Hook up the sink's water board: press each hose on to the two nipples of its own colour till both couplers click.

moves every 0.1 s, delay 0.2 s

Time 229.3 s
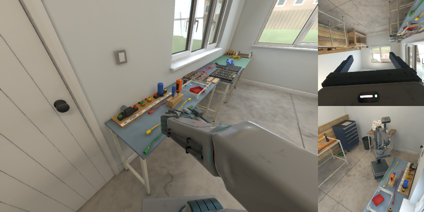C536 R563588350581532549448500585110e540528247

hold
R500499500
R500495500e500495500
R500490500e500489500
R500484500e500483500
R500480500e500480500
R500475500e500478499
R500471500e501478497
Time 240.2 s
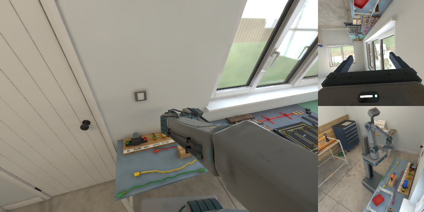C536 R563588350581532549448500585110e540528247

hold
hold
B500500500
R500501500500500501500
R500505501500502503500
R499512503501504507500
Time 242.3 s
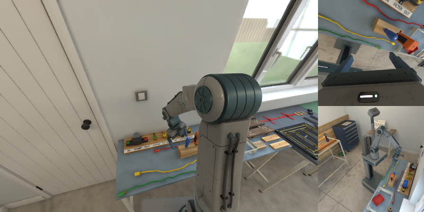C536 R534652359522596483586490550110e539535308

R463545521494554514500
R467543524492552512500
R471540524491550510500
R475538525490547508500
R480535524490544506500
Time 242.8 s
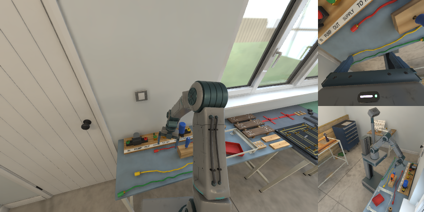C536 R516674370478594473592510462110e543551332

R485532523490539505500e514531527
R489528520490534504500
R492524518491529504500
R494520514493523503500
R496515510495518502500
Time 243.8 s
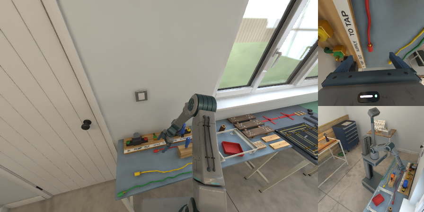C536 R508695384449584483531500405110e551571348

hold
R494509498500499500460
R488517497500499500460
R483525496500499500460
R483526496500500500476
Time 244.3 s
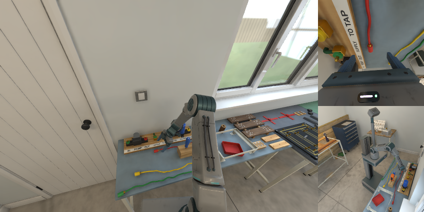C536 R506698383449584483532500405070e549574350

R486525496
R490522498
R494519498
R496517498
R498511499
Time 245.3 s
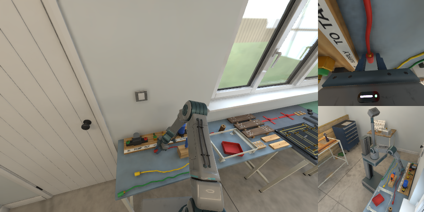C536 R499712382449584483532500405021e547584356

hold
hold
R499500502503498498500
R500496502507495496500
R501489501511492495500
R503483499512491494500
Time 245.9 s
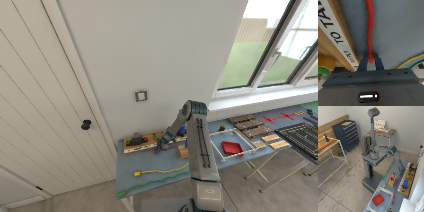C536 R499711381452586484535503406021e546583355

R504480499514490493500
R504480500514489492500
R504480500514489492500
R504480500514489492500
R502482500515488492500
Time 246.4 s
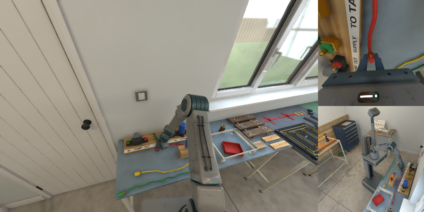C536 R501702382464593498552518416021e542569348

R501483501515488492500
R499486502514489492500
R497488503514489492500
R495491504514489492500
R494492505515489492500
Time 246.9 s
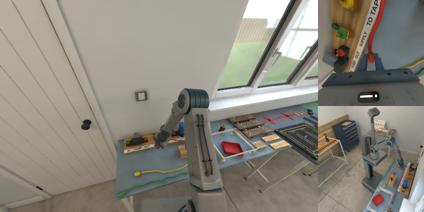C536 R501694382476596516570529435021e535559340

R493493505515489492500
R493493505515489492500
R493493505514489492500
R493493505514489492500
R492493505515489492500
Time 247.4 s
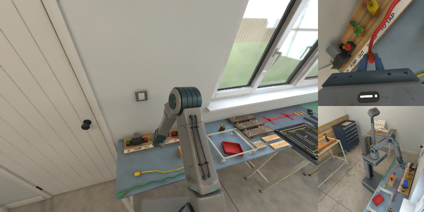C536 R498691385484592535585532458021e526556335

R492493505515489492500
R491493506515489492500
R489493507514489492500
R487494508515489492500
R485495509515489492500
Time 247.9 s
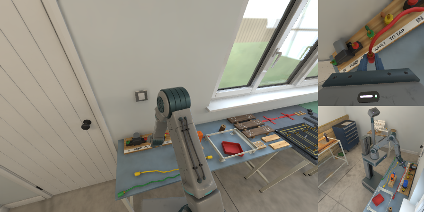C536 R493687388487583555595527483021e515555332

R484496510515489492500
R483495511514489492500
R482496513514489492500
R481497517515489493500
R481499523515489493500
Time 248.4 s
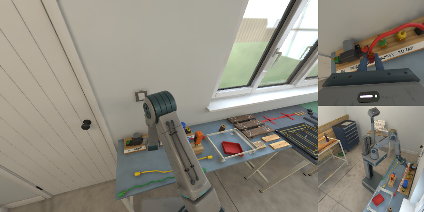C536 R485685393485569571599515507021e503559330

R481499527514490493500
R485500524510492494500
R490500518507495496500
R495500511504497498500
R497500506
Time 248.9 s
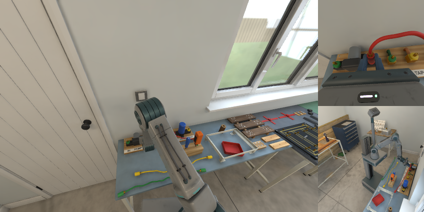C536 R477685404480556581597501524021e496568333

R499500503501499500500
hold
hold
hold
R500506501500501500500
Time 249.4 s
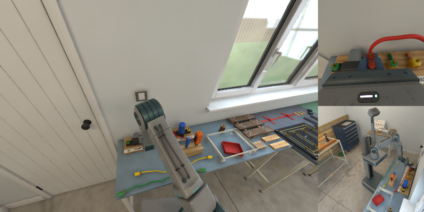C536 R476685406479554582597500525021e495569334

R500513502
R500515502
R500512501
R500511500
R500510500
R500507500
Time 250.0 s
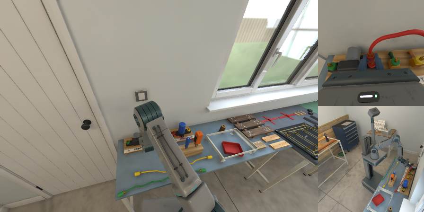C536 R476690407479554582597500524021e493574336

hold
hold
R500506500
R500511500
R500515501499500499500
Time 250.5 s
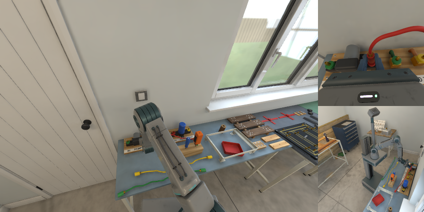C536 R476692407479554582597500524021e493576337

R499516502497500499500
R499516503
R499514503
hold
R499513502
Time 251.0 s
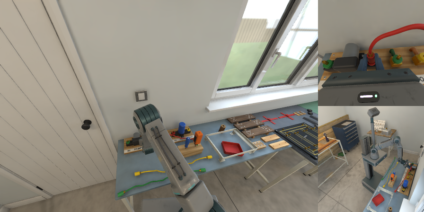C536 R475694408479553582597500524021e492579339

R500508501498500500500
R500502500
R500499499499500500500
R500497499
hold
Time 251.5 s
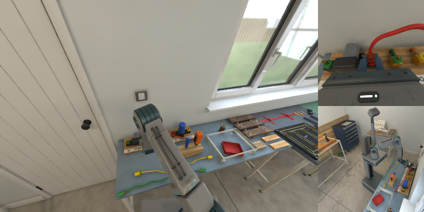C536 R476694407479553582597500524021e492577338

hold
hold
R500497499501500500513
hold
hold
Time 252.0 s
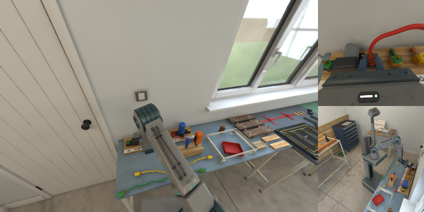C536 R476694407480553582597500524032e493577337

hold
R502497496
R504490488
R507480478499500500512
R512471469498499499500
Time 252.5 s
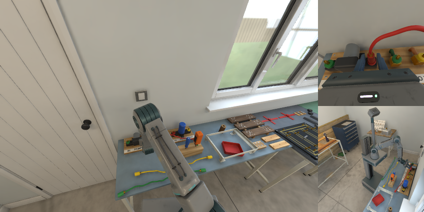C536 R477692405480553582597500524034e493575336

R520468468497496496500
R529474477494493491500
R536482487491490487500
R539487494490489486500
R539488496489488486500
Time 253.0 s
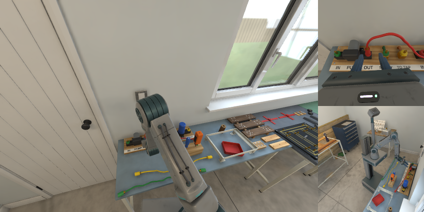C536 R487679392479562576594492533046e502558327

R538489497489489486500
R539488497490489486500
R539489496490489486500
R539489497489488486500
R539490498489488485500
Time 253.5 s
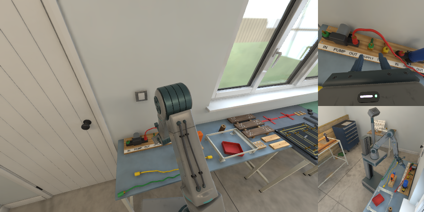C536 R507673390483579559582478553046e518546322

R541491500490489486500
R542492503490489486500
R544493507490489486500
R545495510490489486500
R546497512490489486500
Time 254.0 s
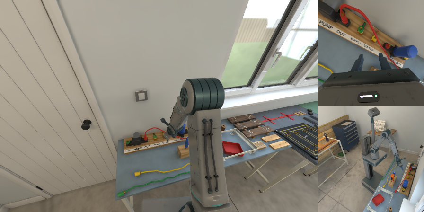C536 R527669391494591542563471572046e539541320

R547499514490489486500
R548500517489489486500
R549502519489489486500
R550502520490489486500
R550502520490489486500
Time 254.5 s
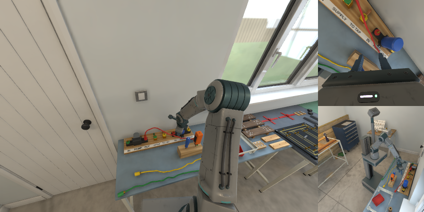C536 R551668398510596524541474587046e556547325

R550501521490489485500
R550501521490489485500
R549503521490488486500
R549506520490489486500
R545516517491489486500
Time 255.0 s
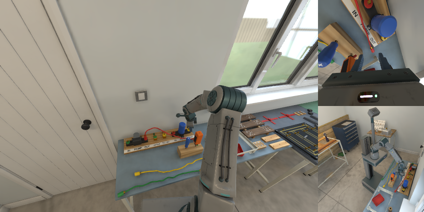C536 R576669408530595511517484597046e563557335

R538531513492490487500
R528544508493491488500
R519552503494493491500
R510549500496494493500
R505538498497496495500
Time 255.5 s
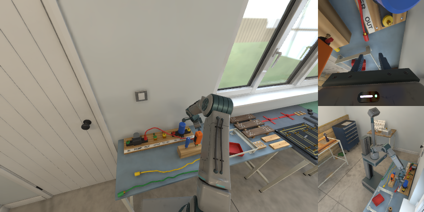C536 R593685414547588504499497600046e563573347

R502523499e499518509
R501512500
R501505500
R500502500500500500500
hold
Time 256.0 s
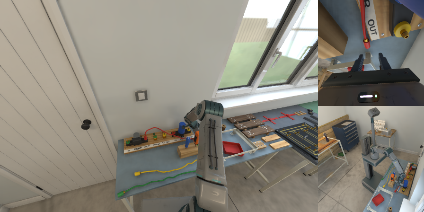C536 R595696413551586503495500600046e563582352

hold
hold
R498505497500503501494
R497511494500507503500
R496518492500509504500
R498521493500509505500
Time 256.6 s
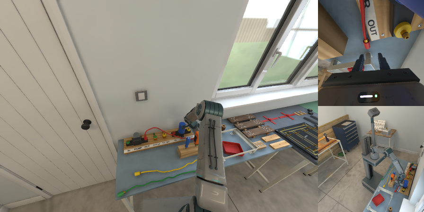C536 R595698413551586501498500600040e563583352

R500523494500507504500
R503522497500504502500
R503520499
R503517500
R503511500
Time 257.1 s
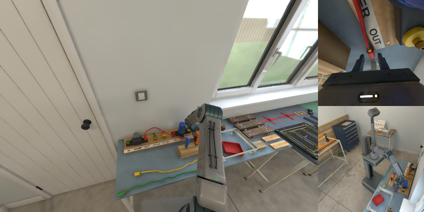C536 R594708410545589496509500600040e565591355

hold
R501503500
hold
R501503500500500500460
hold
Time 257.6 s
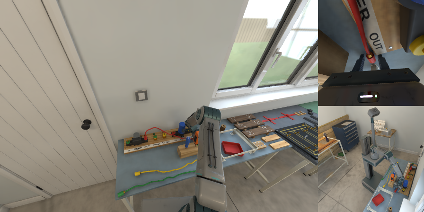C536 R595711410545589496509500600040e566592355

hold
hold
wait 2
R501491504502502501500
R501478507504504503500
R496460511507507505500
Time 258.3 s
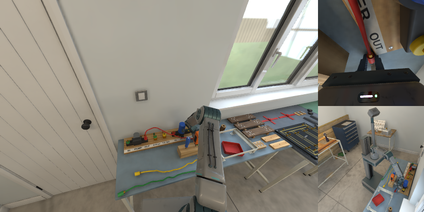C536 R595711410545589496510500600020e566592355

R489451510509509507500
R477449508510512509500
R468453502511513510500
R459458499511514511500
R455461497511514511500
